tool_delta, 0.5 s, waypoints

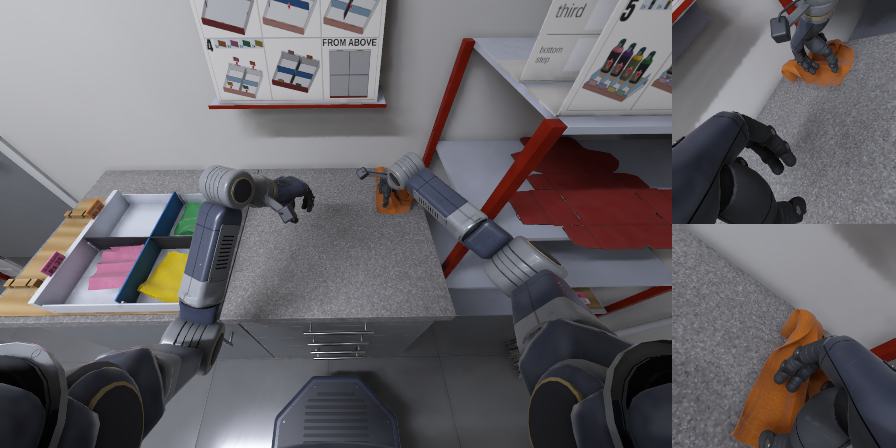R 160 590 570, 0 100 0, 8 0 100, 46, tips 15 16 125, 24 77 126, 6 77 126, -10 40 66, -22 40 59. L -91 485 413, 7 99 10, -58 13 -81, 30, tips 15 -25 125, 24 -69 126, 6 -69 126, -10 -40 66, -22 -39 60. Base. Head 0 52. Camera 636, 0 79 61, 100 0 0

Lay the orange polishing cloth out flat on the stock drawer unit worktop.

R497505528500500500501t500500500i500499500m500499500r500500500l500500500 L500500500500500500501t500500500i500500500m500500500l500500500 B500500500
